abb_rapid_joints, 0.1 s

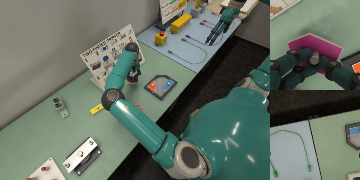R joints 42 135 13 99 -41 104 118, 364 -353 335, 0 0 -100, 0 100 0, 126, tips 0 -75 146, 12 74 147, -12 74 147. L joints 123 44 -81 75 -80 91 -55, 587 61 92, 0 1 -100, -40 -92 -1, 2, tips 0 11 145, 12 -11 147, -12 -3 144. Torso joints 362. Base. Camera 155 373 768, 44 -33 -84, -63 -78 -2
T_ROB_R: MoveAbsJ [41.7,135.5,13.3,99.3,-41.5,104.3,118.1], vmax, fine, tool0;
T_ROB_R: g_MoveTo 126.1;
T_ROB_R: Set_thumb [0.0,-74.9,145.6];
T_ROB_R: Set_index [11.5,73.6,146.7];
T_ROB_R: Set_middle [-11.5,73.6,146.7];
T_ROB_L: MoveAbsJ [123.4,43.5,-80.7,74.8,-80.1,90.8,-55.4], vmax, fine, tool0;
T_ROB_L: g_MoveTo 1.6;
T_ROB_L: Set_thumb [0.0,11.5,145.0];
T_ROB_L: Set_index [11.5,-11.4,147.2];
T_ROB_L: Set_middle [-11.5,-3.0,144.1];
Set_torso [362.5];
Set_base [0.0,0.0,0.0];

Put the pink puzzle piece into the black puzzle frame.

T_ROB_R: MoveAbsJ [41.7,135.4,13.3,99.4,-41.6,104.2,118.1], vmax, fine, tool0;
T_ROB_L: MoveAbsJ [125.3,43.3,-82.3,80.8,-78.0,89.2,-31.1], vmax, fine, tool0;
T_ROB_L: g_MoveTo 0.0;
T_ROB_L: Set_thumb [0.0,8.0,143.9];
T_ROB_L: Set_index [11.5,-4.4,145.2];
T_ROB_L: Set_middle [-11.5,-4.2,145.0];
Set_torso [363.4];
Set_base [0.0,0.1,0.0];
